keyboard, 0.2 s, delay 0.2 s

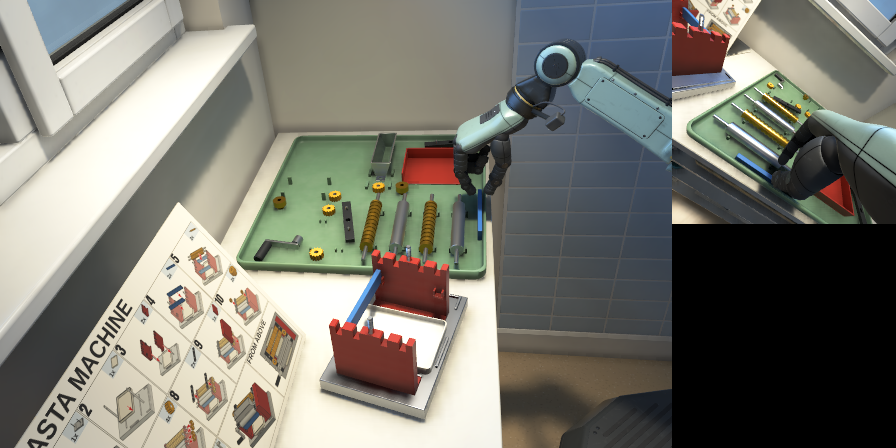R 201 641 957, 1 100 0, -98 1 18, 3, tips 20 40 148, 21 72 150, 8 53 90, -13 48 80. Base. Camera 720, -7 59 81, 99 11 0

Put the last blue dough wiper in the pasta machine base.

> d1 f20
